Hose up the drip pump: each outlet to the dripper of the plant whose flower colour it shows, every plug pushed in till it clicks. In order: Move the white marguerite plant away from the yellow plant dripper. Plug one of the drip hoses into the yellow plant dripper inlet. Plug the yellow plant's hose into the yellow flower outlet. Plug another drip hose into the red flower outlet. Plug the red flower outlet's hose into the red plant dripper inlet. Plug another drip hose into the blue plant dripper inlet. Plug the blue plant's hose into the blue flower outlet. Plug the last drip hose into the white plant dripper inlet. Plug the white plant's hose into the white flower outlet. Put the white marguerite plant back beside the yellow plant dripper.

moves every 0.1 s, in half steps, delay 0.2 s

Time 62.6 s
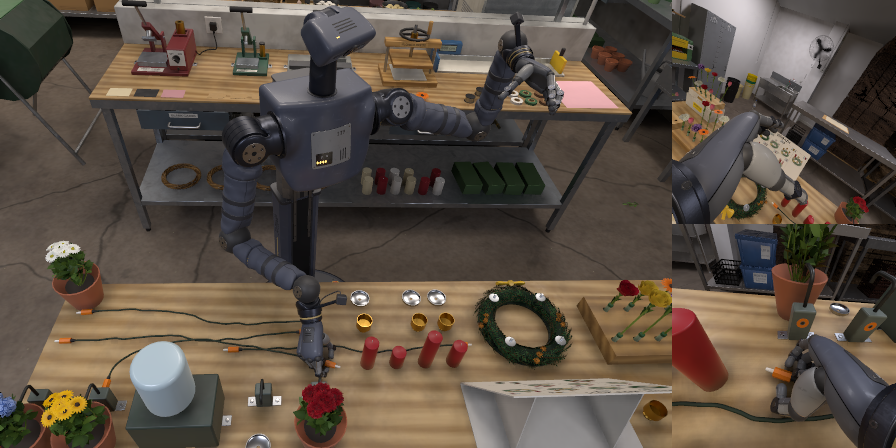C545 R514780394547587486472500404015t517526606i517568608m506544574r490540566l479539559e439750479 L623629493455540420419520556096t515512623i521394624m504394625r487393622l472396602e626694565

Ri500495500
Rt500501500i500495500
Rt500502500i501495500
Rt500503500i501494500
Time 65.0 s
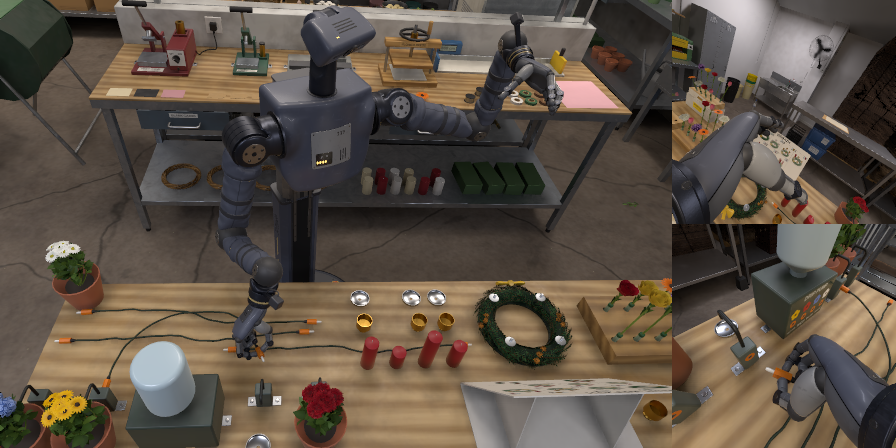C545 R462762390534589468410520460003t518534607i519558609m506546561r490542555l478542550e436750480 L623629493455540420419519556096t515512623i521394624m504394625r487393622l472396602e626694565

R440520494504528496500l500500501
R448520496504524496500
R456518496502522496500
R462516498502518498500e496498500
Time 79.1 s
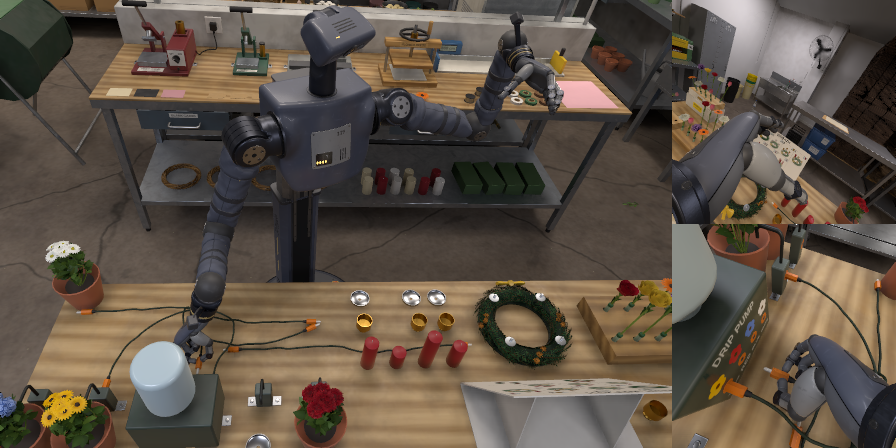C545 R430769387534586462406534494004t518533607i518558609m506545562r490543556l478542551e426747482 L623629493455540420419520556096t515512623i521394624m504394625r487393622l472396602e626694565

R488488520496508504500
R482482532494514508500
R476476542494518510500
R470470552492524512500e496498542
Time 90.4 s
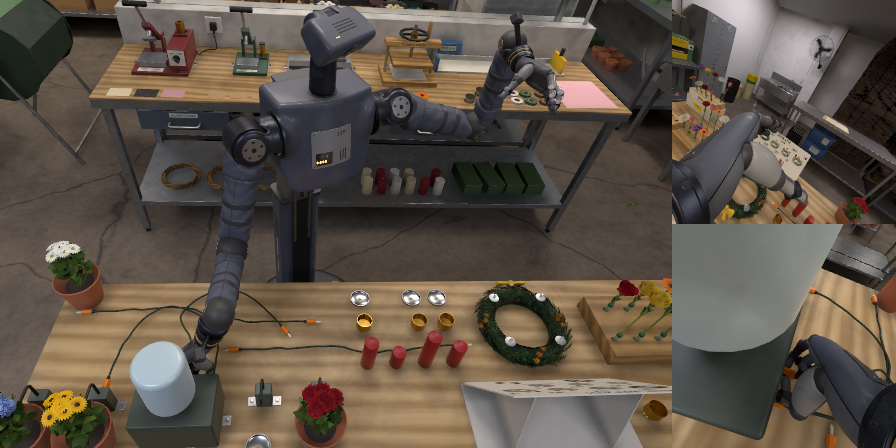C545 R433769372523592468403524500006t515536605i517568609m506545563r490544556l478542551e439747464 L623629494455540420419520555096t515512623i521394624m504394625r487393622l472396602e626694565

R496488506t502493502i500502499m500500506r500498504l500499504
R496478510i500498500m500500506r500498504l501499503
R506472522494498500500m500500506r500500506 L500500502
R520474538490496502500t500499500l500500502
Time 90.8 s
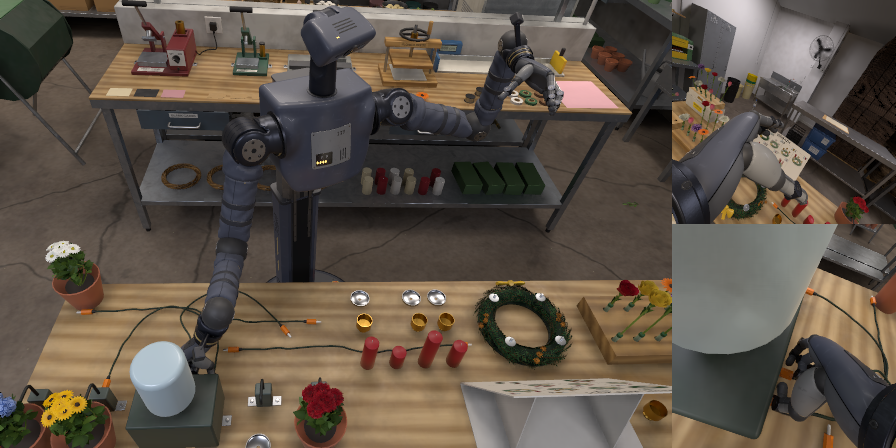C545 R432767374522592468403524500016t517527606i517571608m506544570r490541560l478540555e439747464 L623629493455540420419519556096t515512623i521394624m504394625r487393622l472396602e626694565

R538486554484494506500l500500502e498516568 L502500502
R554498564480492508500r500500502e477512586
R563506572480488508500l500500502e455504590
R567510574482484506500e453498584
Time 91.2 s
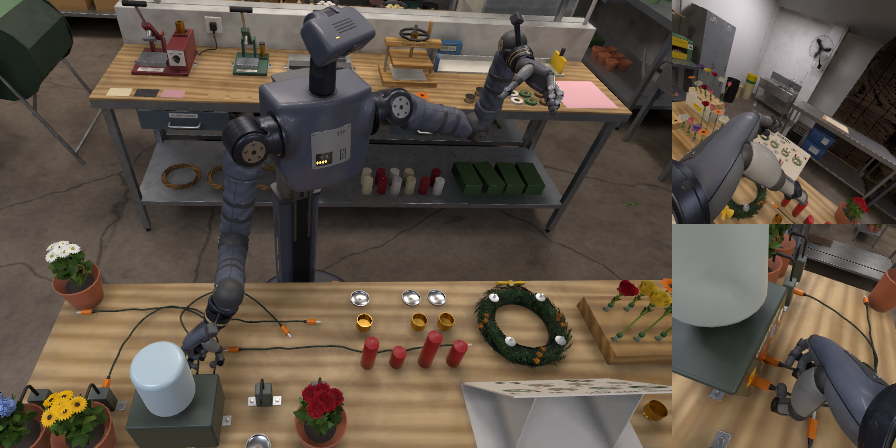C545 R439764384521589459402520494016t517526606i517569608m506544574r490540565l478540557e437749477 L623629493455540420419519556096t515512623i521394624m504394625r487393622l472396602e626694565

R569510577486482506500e467496578
R569510577488480508500l501499501e464488562
R569510575490480508500e466486552
R567510572492480508500e480488548
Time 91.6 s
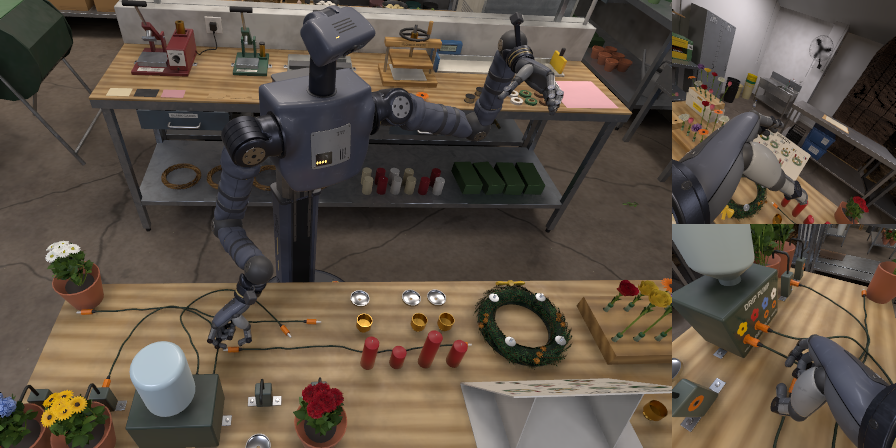C545 R454765400521585451403512479016t517526606i517569608m506544574r490540566l478540559e429748493 L623629493455540420419519556096t515512623i521394624m504394625r487393622l472396602e626694565

R562508566496480508500
R556508560498480508500
R548508552502482508500
R542504544504484508500
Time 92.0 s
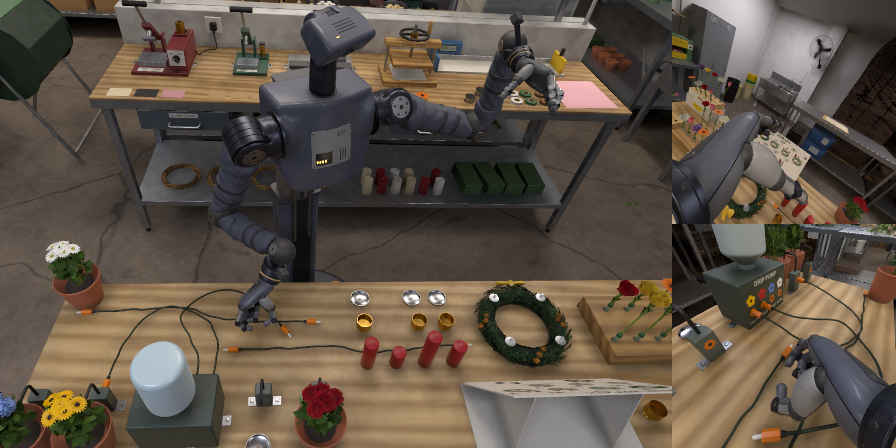C545 R469767416523584452407504463016t517526606i517569608m506544574r490540566l479539559e426746503 L623629493455540420419520556096t515512623i521394624m504394625r487393622l472396602e626694565

R534504536504486506500e500500508
R528504530502488506500e498500504
R522504522502492504500e500500504 L498498500
R516502516502494502500
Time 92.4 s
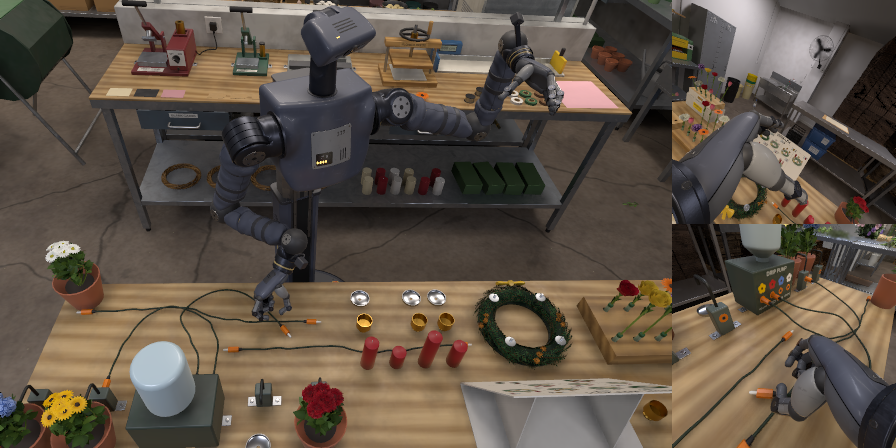C545 R476768423523586455411501455016t517526606i517569608m506544574r490540566l479539559e427746506 L623629493455540420419519556096t515512623i521394624m504394625r487393622l472396602e626694565

R508500508502496502500
hold
hold
hold
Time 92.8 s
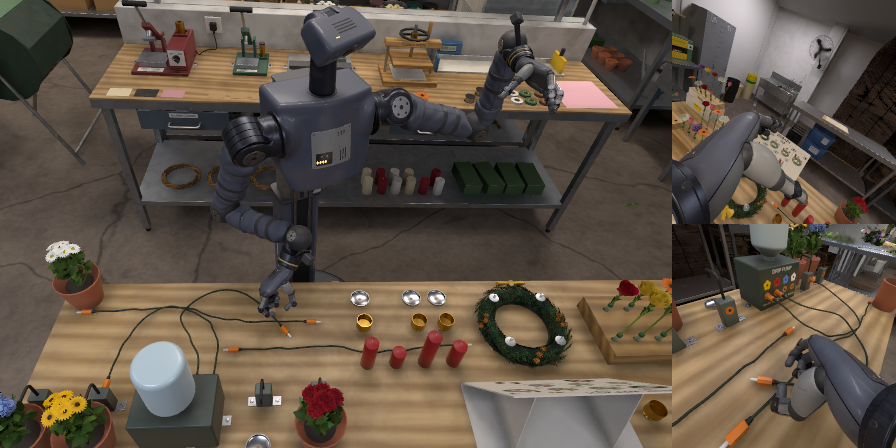C545 R478768425523587457412500453016t517526606i517569608m506544574r490540566l479539559e427746506 L623629493455540420419520556096t515512623i521394624m504394625r487393622l472396602e626694565

hold
R502512494500502500500
R506524488
R510534482500502500500e502506476
R512538480500502500500e496506460
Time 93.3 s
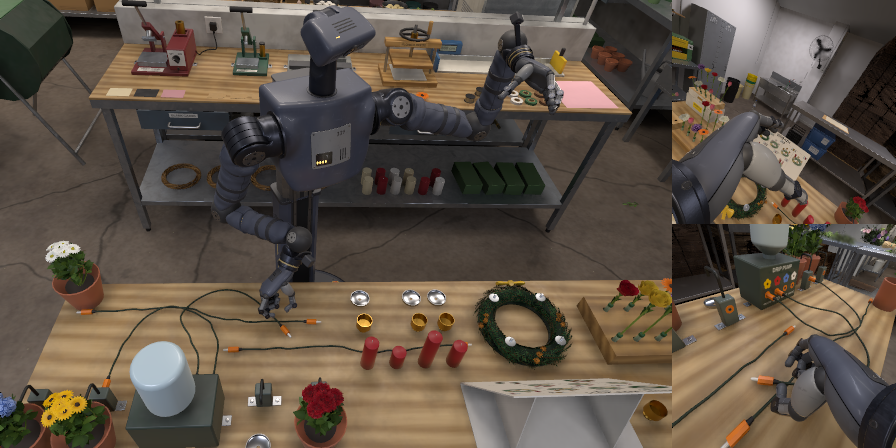C545 R479772424523587457411500454016t517526606i517569608m506544574r490540566l479539559e428746506 L623629493455540420419520556096t515512623i521394624m504394625r487393622l472396602e626694565

R510536480500502500500e498504468
R508530484e506502482
R506522488
R504514494
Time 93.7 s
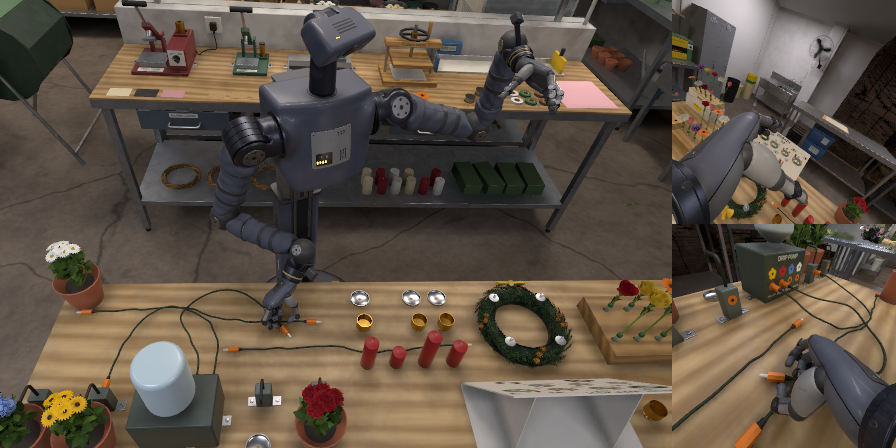C545 R481779420522587457411500455016t517526606i517569608m506544574r490540566l479539559e428747500 L623629493455540420419520556096t515512623i521394624m504394625r487393622l472396602e626694565

R502508496
hold
Rt501499500
hold
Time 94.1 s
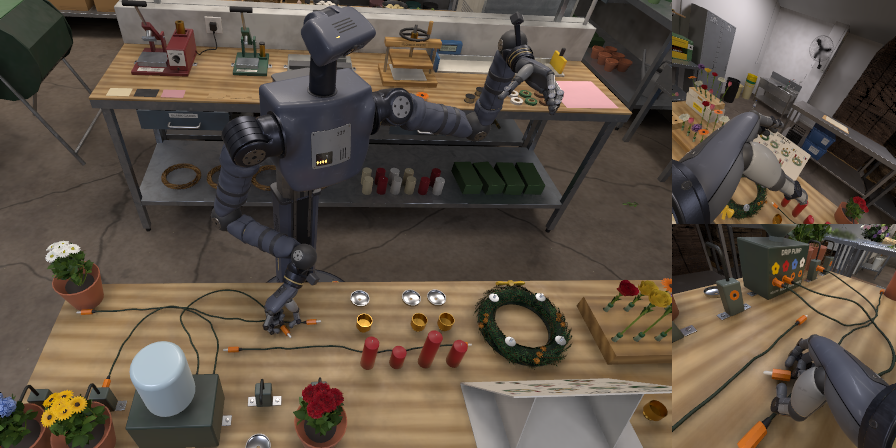C545 R481780419522587457411500455016t517526606i517569608m506544574r490540566l479539559e429748499 L623629493455540420419520556096t515512623i521394624m504394625r487393622l472396602e626694565

hold
hold
Rt501504500i501495500
Rt500505500
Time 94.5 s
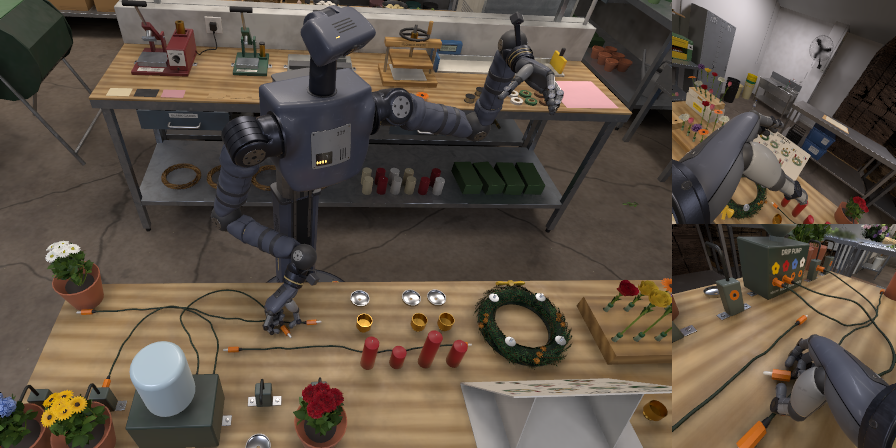C545 R481780419522587457411500455016t517525606i517569608m506544574r490540566l479539559e429748499 L623629493455540420419520556096t515512623i521394624m504394625r487393622l472396602e626694565

Ri501495500
Ri501495500
Ri500495500
Rt500502500i500495500
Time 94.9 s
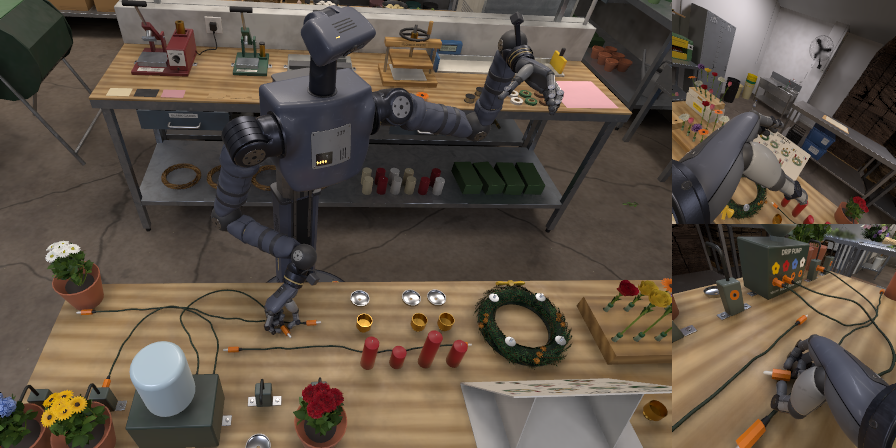C545 R481780419522587457411500455009t518530606i518563608m506544574r490540566l479539559e429748499 L623629493455540420419519556096t515512623i521394624m504394625r487393622l472396602e626694565

Rt500503500i500495500
Rt500504500i501495500
Rt500506497i501493496r500500499
Rt502517490i504484489m500500497r500500497l500501498
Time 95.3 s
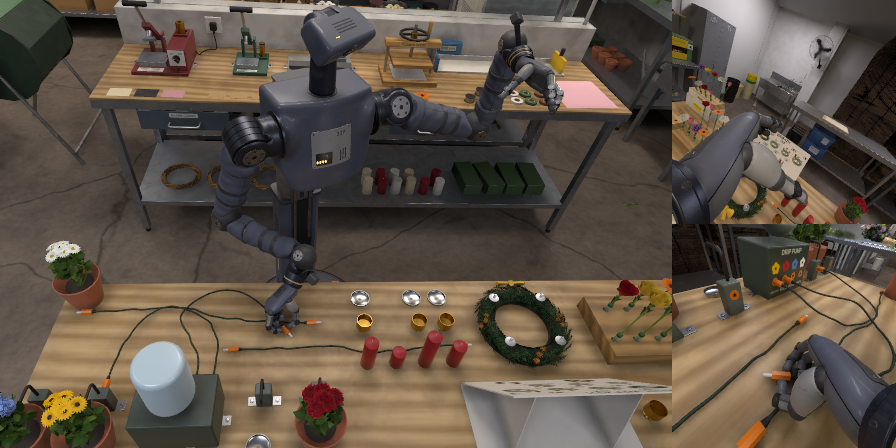C545 R481780419522587457411500455005t517531607i518559609m507544574r490540566l479539559e429748499 L623629493455540420419520556096t515512623i521394624m504394625r487393622l472396602e626694565

Rt504526483i506476482l501500497
Rt503527482i506476481m500500497r500500497
Rt502526483i506476482m500500497r500500497l501500498
Rt501522487i505479485m500500497r500500497l501500498
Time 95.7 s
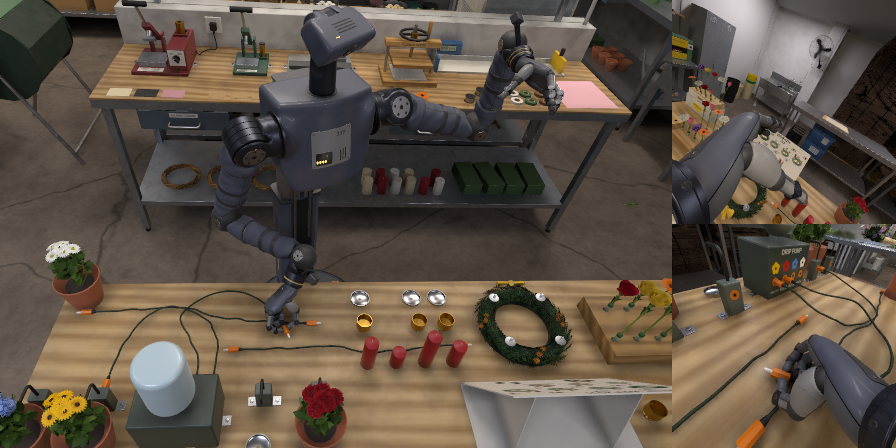C545 R481780419522587457411500455003t519533606i518558608m507544571r490540563l479539557e429748499 L623629493455540420419520556096t515512623i521394624m504394625r487393622l472396602e626694565

Rt501518489i504482488m500500497r500500497l500500498
Rt500514492i503485491m500500497r500500497l500500498
Rt500513493i503486492m500500497l500500498
Rm500500497r500501497l500501498
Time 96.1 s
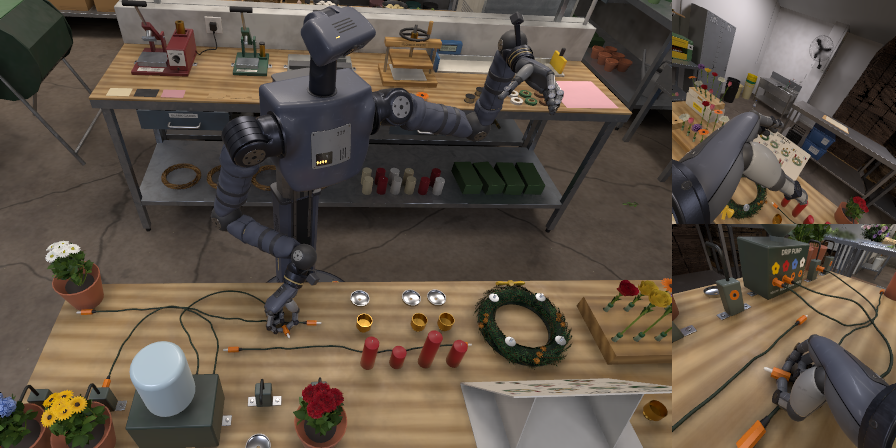C545 R481780419522587457411500455003t519533607i519558609m507544567r491540560l479539554e429748499 L623629493455540420419520556096t515512623i521394624m504394625r487393622l472396602e626694565

R500496498
R500486498m500500497l500501499
R504474494502504498500m500501498r499501499l500501499
R514462486504508496500
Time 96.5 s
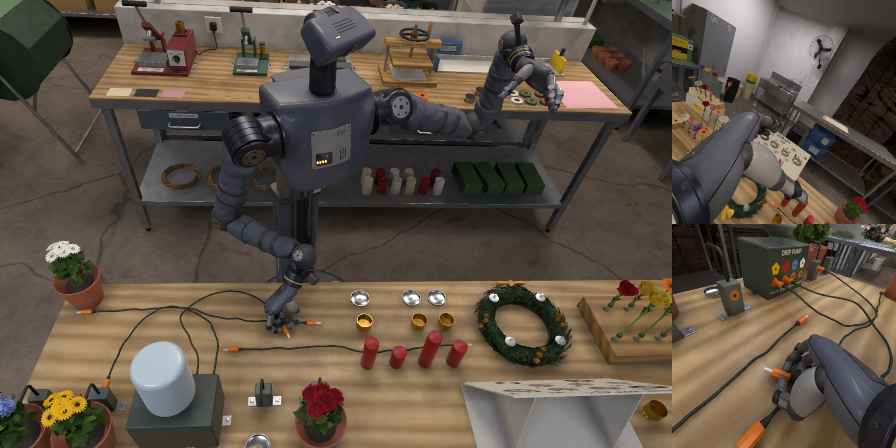C545 R481779419522587457411500455003t519533607i518558609m507544564r491541557l479540552e429748499 L623629493455540420419520556096t515512623i521394624m504394625r487393622l472396602e626694565

R524456472506514492500
R538456456510520488500r500501499l500501499e582518449
R548464444512524486500e598514435
R556478440512526486500e604506435
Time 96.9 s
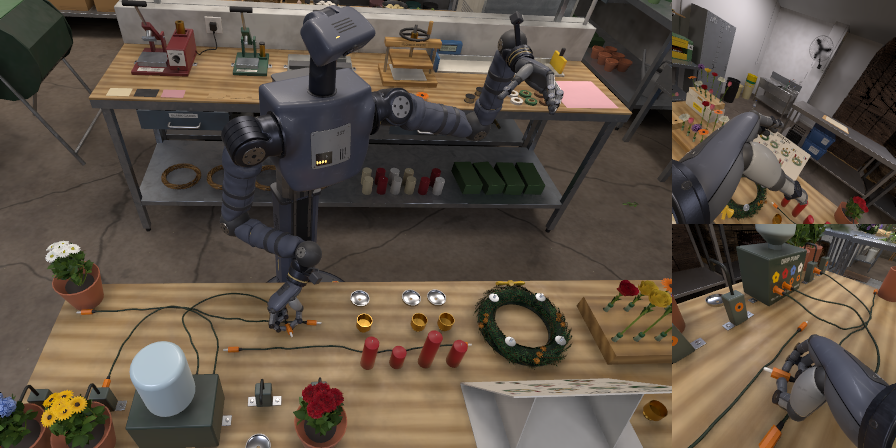C545 R488769411523588459406509466003t519533607i518558609m507545563r490542556l478541551e441751493 L623629493455540420419520556096t515512623i521394624m504394625r487393622l472396602e626694565

R556490440512524486500e598496441
R552498444510522486500e574490439
R544502450506520488500t500515492i503484491r500501500e548488436
R536506460506516490500t501517490i504483489e534488448
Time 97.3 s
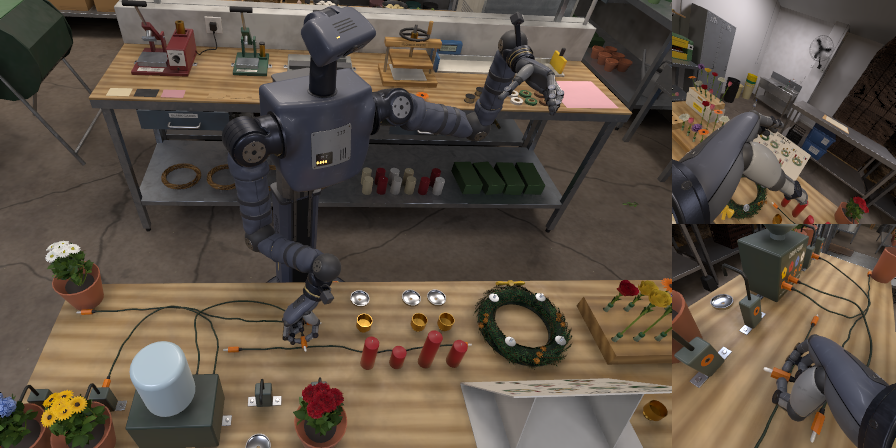C545 R499768399525589462403521484003t519533607i518558609m507545563r490542556l478542551e461750479 L623629493455540420419519556096t515512623i521394624m504394625r487393622l472396602e626694565

R528506468504512490500t501518490i504482489e522488460
R520506476502508492500e512490468
R514504482502506496500i504482488e506494476
hold
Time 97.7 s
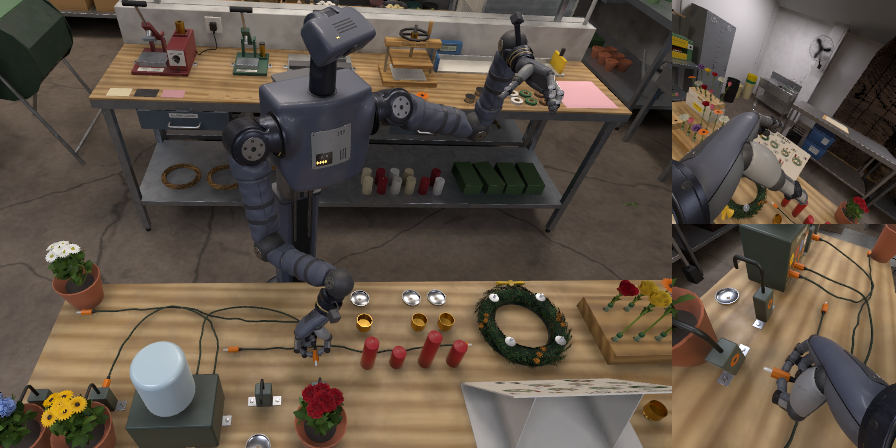C545 R505769393527588462404527493003t519533607i518557609m507545563r490543556l478542551e466748469 L623629493455540420419520556096t515512623i521394624m504394625r487393622l472396602e626694565

R502500498500500498500
hold
hold
hold
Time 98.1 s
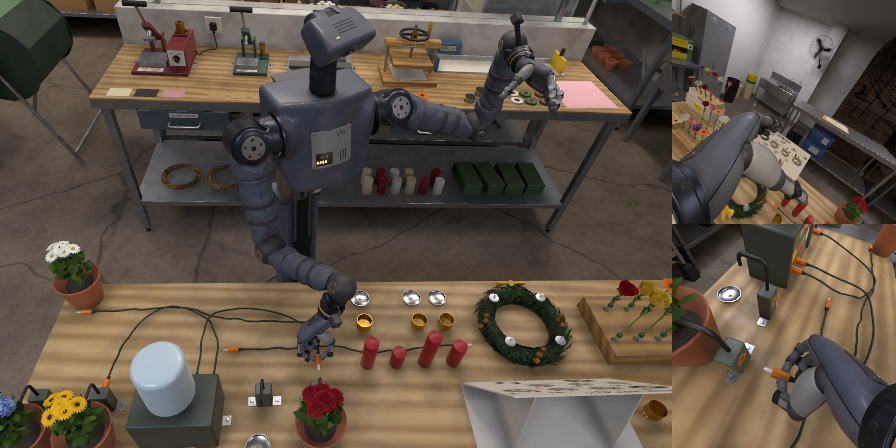C545 R506769392528588462404528494003t519533607i518557609m507545563r490543556l478542551e467748468 L623629493455540420419519556096t515512623i521394624m504394625r487393622l472396602e626694565

R498502492
R498504482
R498504474
R500504472498500500500
R500502474
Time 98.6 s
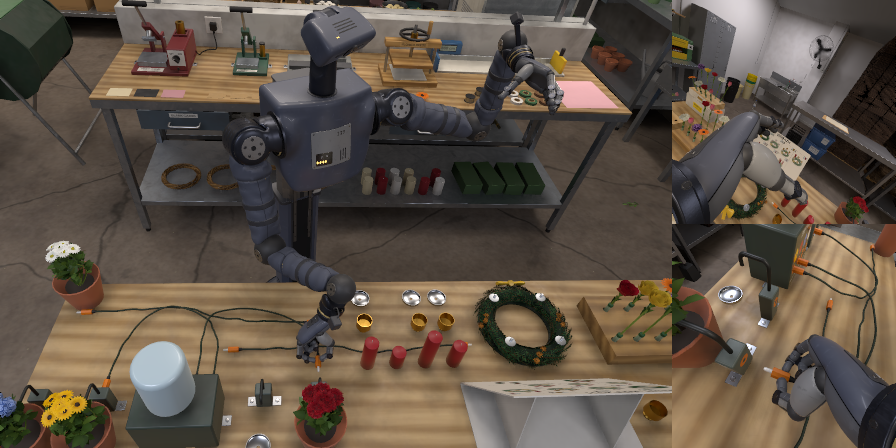C545 R506770389528588462404528494003t519533607i518557609m507545563r490543556l478542551e467747466 L623629493455540420419520556096t515512623i521394624m504394625r487393622l472396602e626694565

R500500478
R502498482
R502500486
R500500488
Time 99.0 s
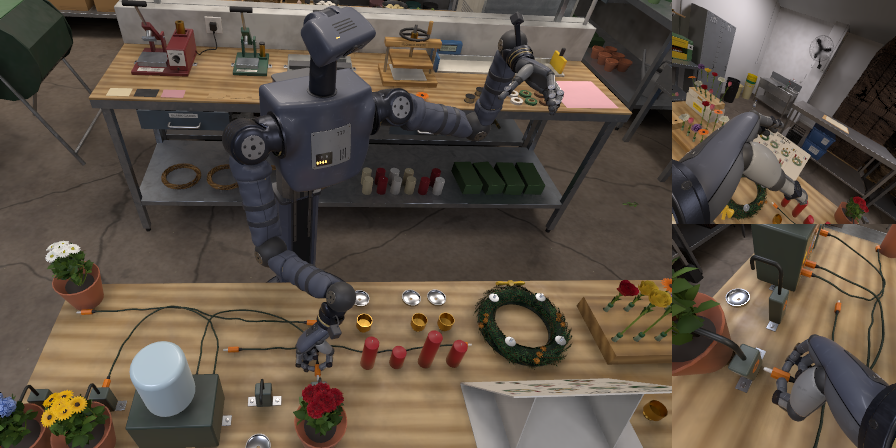C545 R506770384528588461404528493003t519533607i518557609m507545563r490543556l478542551e468746463 L623629493455540420419520556096t515512623i521394624m504394625r487393622l472396602e626694565

R500500488
R502500486
R504498484
R504498482t502520488i505480486
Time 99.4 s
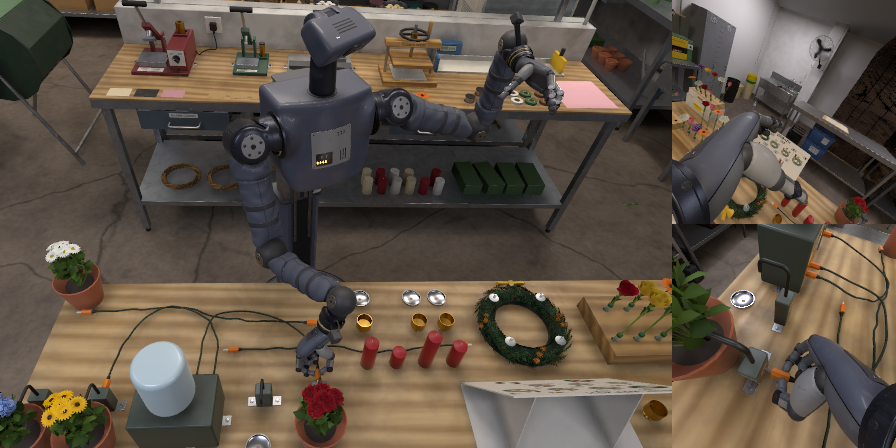C545 R506770381528588462404528493003t519533607i518557609m507545563r490543556l478542551e469745461 L623629493455540420419520556096t515512623i521394624m504394625r487393622l472396602e626694565

R506498480t502522486i505478484
R508498476t503525484i506476481
R508498476t503527482i506474479
R510496476t504526482
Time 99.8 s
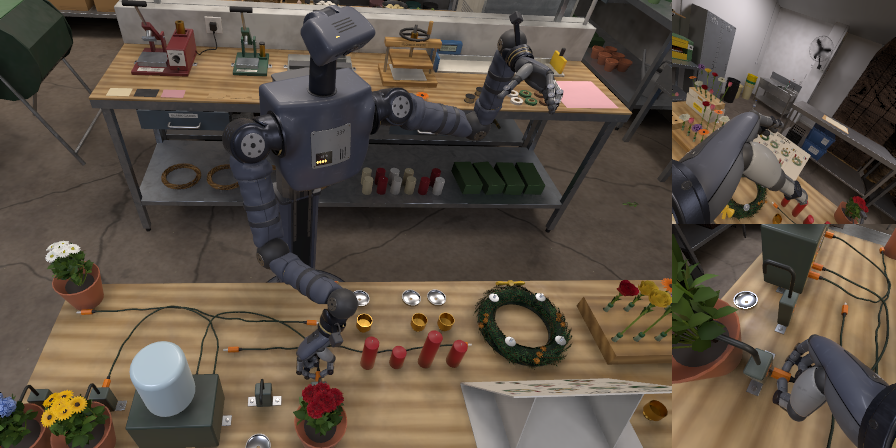C545 R507770380528588462404527494003t518534607i518558609m507545563r490543556l478542551e470744459 L623629494455540420419520556096t515512623i521394624m504394625r487393622l472396602e626694565

R510496474498498500500
R512496472
R514494472
R514494472
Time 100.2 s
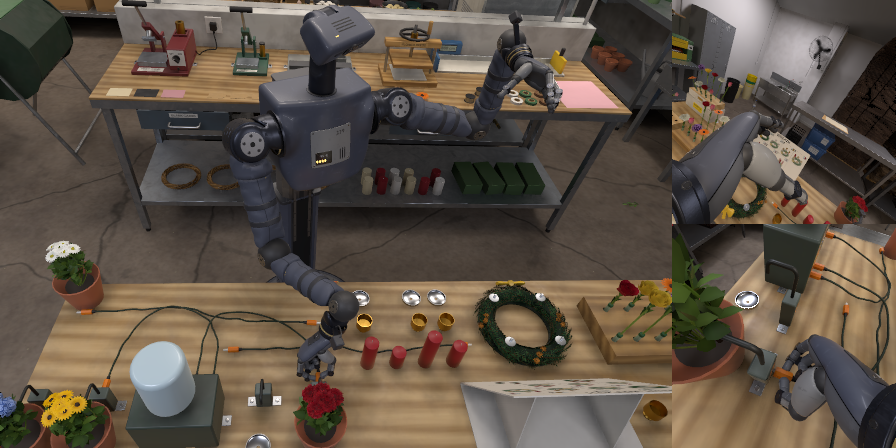C545 R507770379527589462404527494002t515536605i518560609m507545563r490543556l478542551e471743458 L622629495455539420419520556096t515512623i521394624m504394625r487393622l472396602e626694565

R516494472
R516494472
R516496476
hold
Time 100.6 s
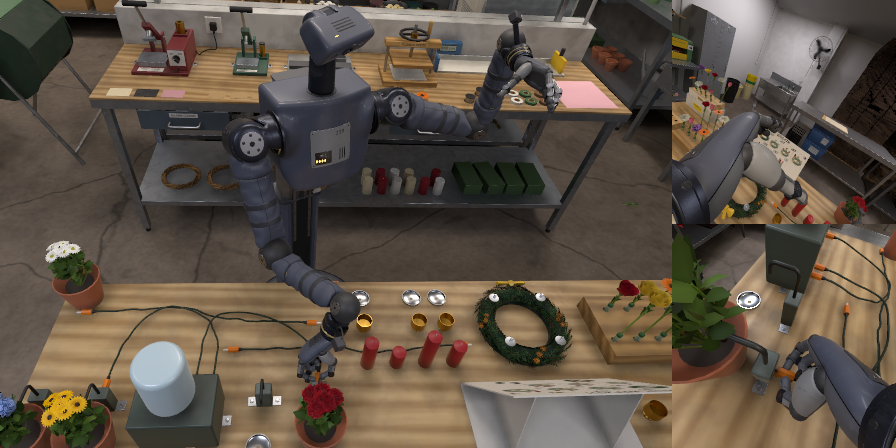C545 R508770377527588462404527495001t515537605i518562609m507545563r490543556l478542551e472743457 L622629494455540420419520556096t515512623i521394624m504394625r487393622l472396602e626694565

hold
R506498492t503512493i503482491e492498494
R500500500t500499500i500499500 L506504492
R500500500t499498500i499501500
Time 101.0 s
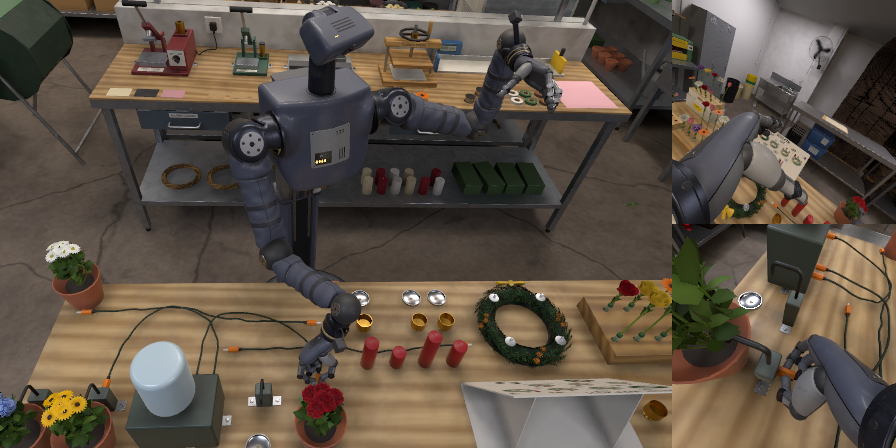C545 R508770377527588462404527495000t515538605i518562609m507545563r490543556l478542551e471743457 L622629494455540420419520556096t515512623i521394624m504394625r487393622l472396602e626694565

R500500498t498497500i496502499 L502502496
Rt500496500i499503499
Rt500491500i498507499m500499503r500499502l500499501
Rt501491501i498507499m500499506r500499504l501497503
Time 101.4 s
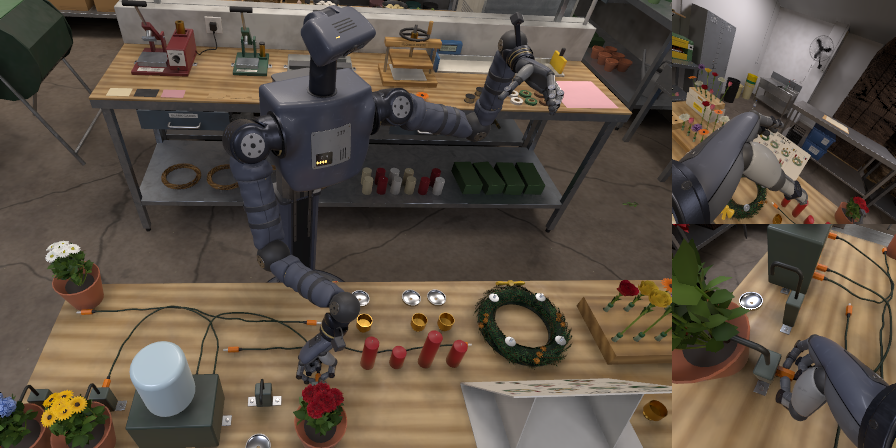C545 R508770377528588462404528493005t515535605i518565609m507545563r490543556l478542551e470743457 L623629493455540420419519556096t515512623i521394624m504394625r487393622l472396602e626694565

R500498502t501493501i499503499l501498505
R498488504i500499499m500500506r500499507
R494480510t501499501m500500506r500499505l500500502
R486474516r500499505l500500503
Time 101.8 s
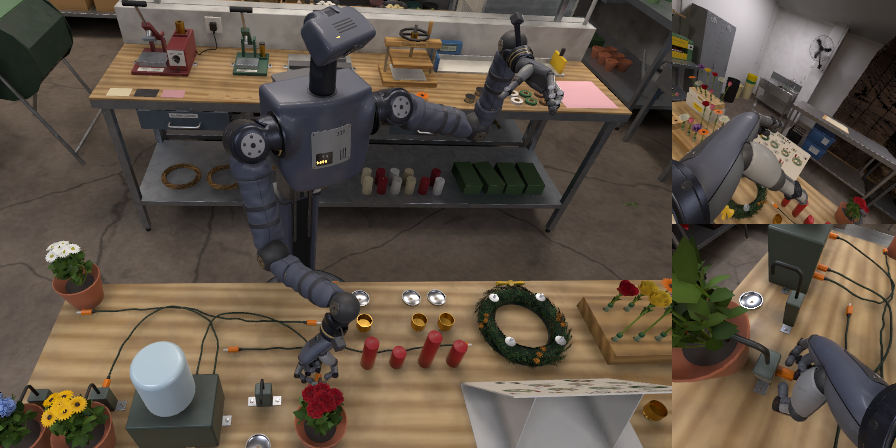C545 R508770378528588462404527493016t516526606i517571608m507544568r490542560l479539554e470743458 L623629493455540420419519556096t515512623i521394624m504394625r487393622l472396602e626694565

R478472526500502502500
R472476534498506502500l500500503
R468484540496506502500
R468492538498506502500
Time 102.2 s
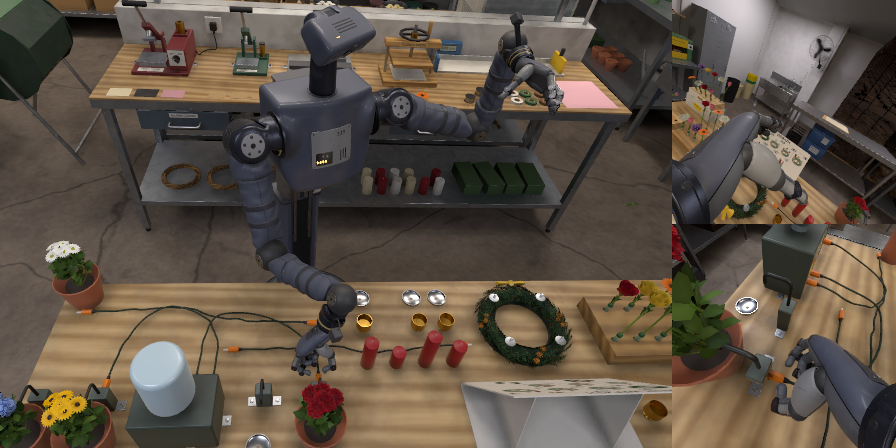C545 R504764382527588461404527494016t517526606i517569608m507544574r490540566l479539558e468745461 L623629493455540420419519556096t515512623i521394624m504394625r487393622l472396602e626694565

R472496534498506504500
R478498528
R482498522498504502500e494508526
R490500514e502506518
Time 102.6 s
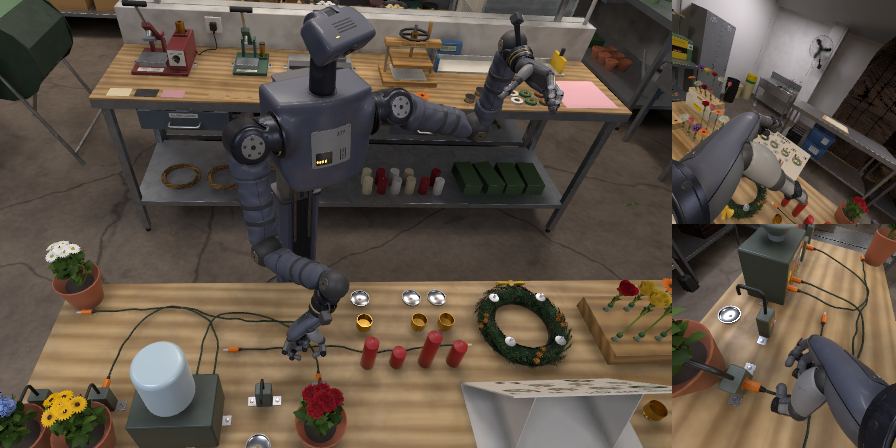C545 R497762390523588458403525498016t517526607i517569608m507544574r490540566l478539559e463748466 L623629493455540420419520556096t515512623i521394624m504394625r487393622l472396602e626694565

Re504502508
R500500500
hold
L500498500
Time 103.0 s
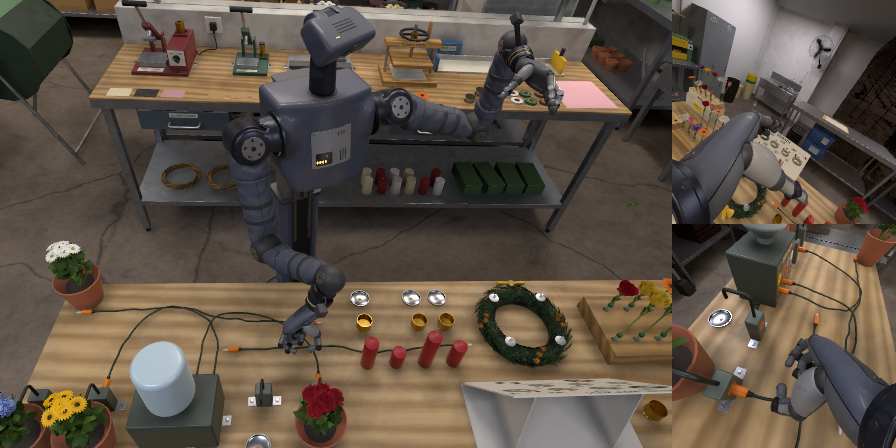C545 R496762392523587457403524499016t517526607i517569608m507544574r490540566l478539559e464748469 L623629493455540420419519556096t515512623i521394624m504394625r487393622l472396602e626694565

R500492500e500492498 L500490500e500490502
R500476500e500478500 L498476500e500476500
R500460500e500464498 L498462500e500462500
R498450500e502458496 L498450502e502450504
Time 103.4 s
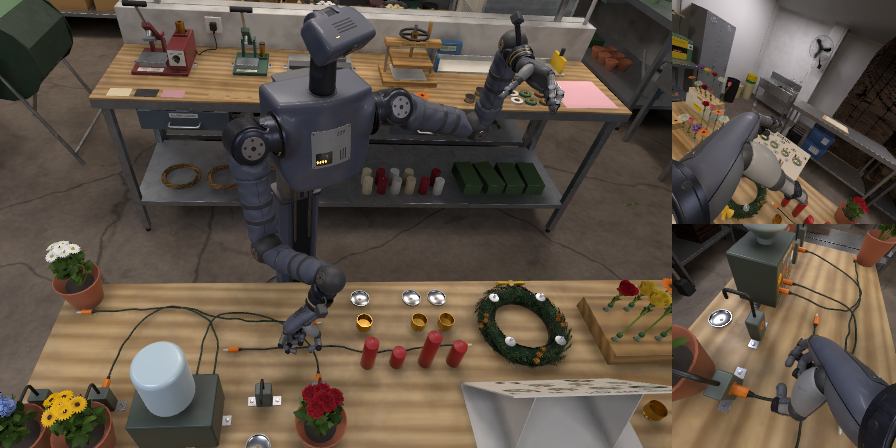C545 R496760392523587457403524499016t517526607i517569608m507544574r490540566l478539559e464746469 L623627493455540420419519556096t515512623i521394624m504394625r487393622l472396602e627691565

R498452500e502458498 L500450502e502450504
R500456500e502458498 L500454500e500454502
R500460500e500458500 L500460500e500460500
R500460500e500458500 L500460500e500460500
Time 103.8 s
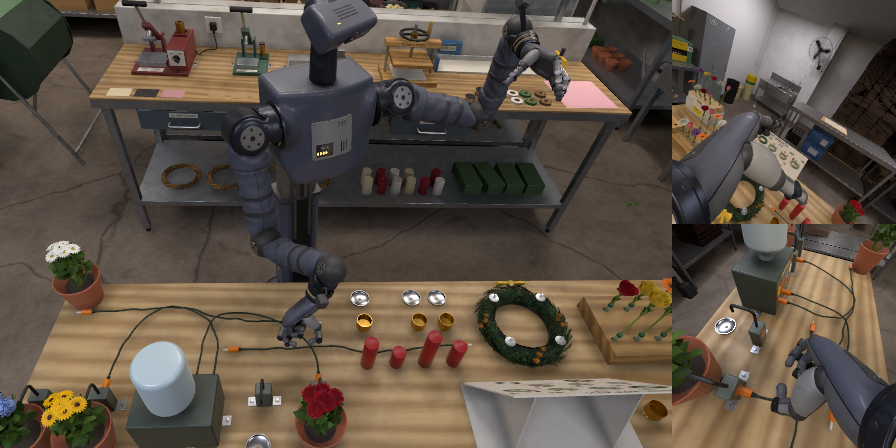C545 R496751392523587457403524499016t517526607i517569608m507544574r490540566l478539559e464737468 L623618493455540420419519556096t515512623i521394624m504394625r487393622l472396602e627681566

R500458500e500458500 L500458500e500460500
R500458500e500458500 L498458500e500458500
R498462500e498458502 L498464500e500464498
R498474500e496462506 L500474500e498476492
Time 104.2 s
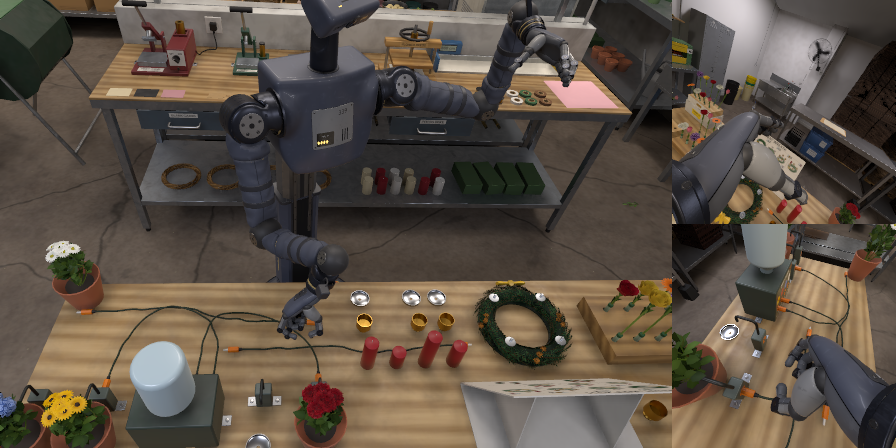C545 R496741392523587457403524499016t517526607i517569608m507544574r490540566l478539559e464728468 L623608493455540420419519556096t515512623i521394624m504394625r487393622l472396602e627672566

hold
hold
hold
hold
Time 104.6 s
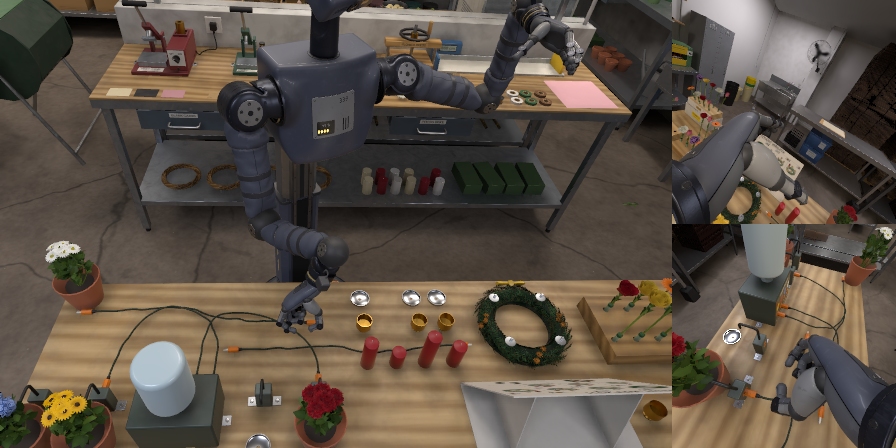C545 R496737392523587457403524499016t517526607i517569608m507544574r490540566l478539559e464723469 L623604493455540420419520556096t515512623i521394624m504394625r487393622l472396602e626669565

hold
R484504504500504500500
R468512510500510500500
R452520514500518502500
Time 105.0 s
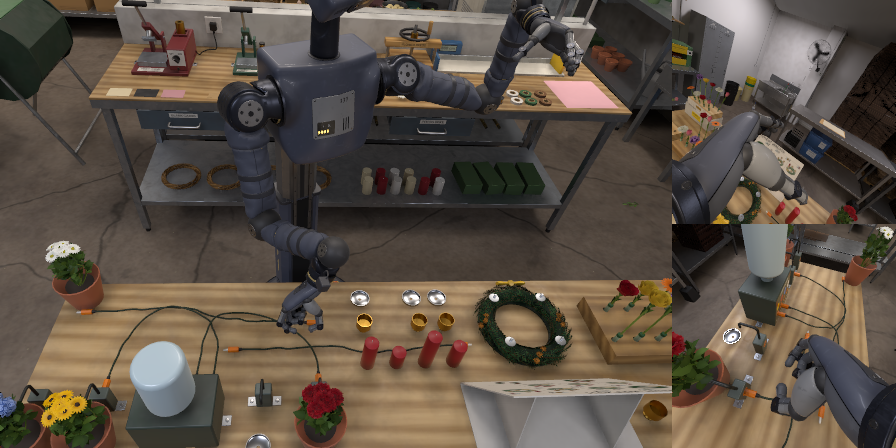C545 R496737392523587457403524499016t517526607i517569608m507544574r490540566l478539559e463724469 L623604493455540420419519556096t515512623i521394624m504394625r487393622l472396602e626669565

R440522516500524502500
R432524518500530502500e490506532
R432526520502534502500e502506534
R434526520502536504500e510504530
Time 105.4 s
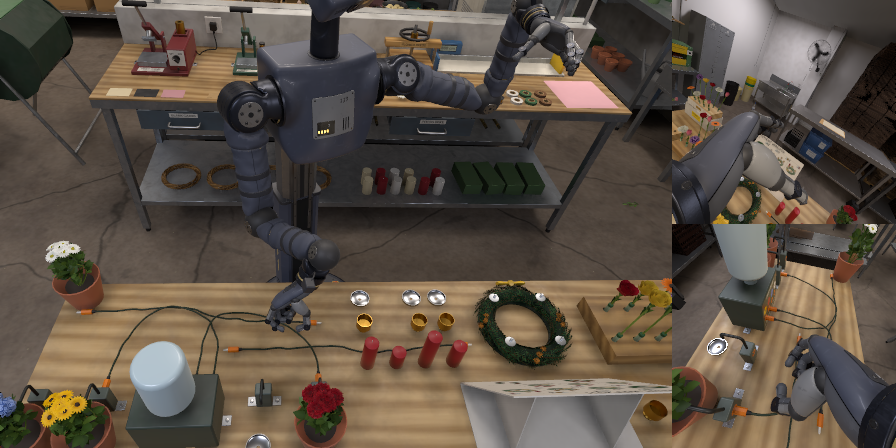C545 R482742396514588454404523516016t517526607i517569608m507544574r490540566l478539559e460725475 L623604493455540420419520556096t515512623i521394624m504394625r487393622l472396602e626669565

R438524518502538504500e514502524
R442524516502538504500e520498518
R446524514502538504500e522498514
R450526514502540504500e524498506
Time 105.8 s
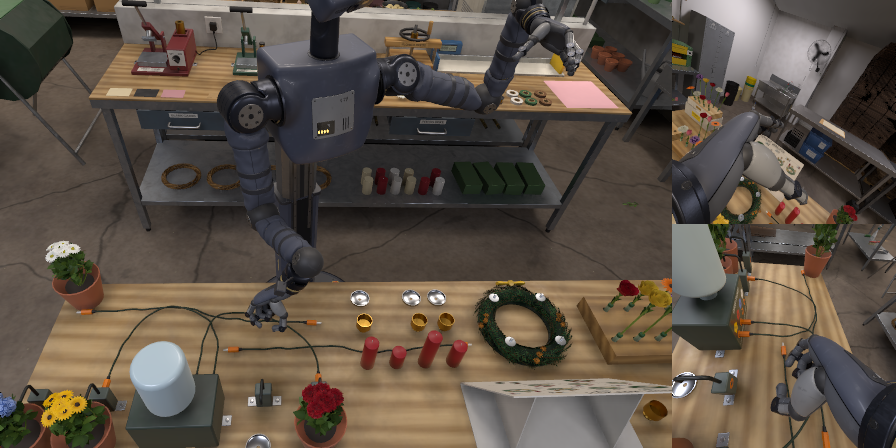C545 R470747399501588453410521539016t517526607i517569608m507544574r490540566l478539559e463726481 L623604493455540420419519556096t515512623i521394624m504394625r487393622l472396602e626669565

R456528514502540502500e524496500
R466532512502538502500e524496496
R472534510502538502500
R482536508502536502500
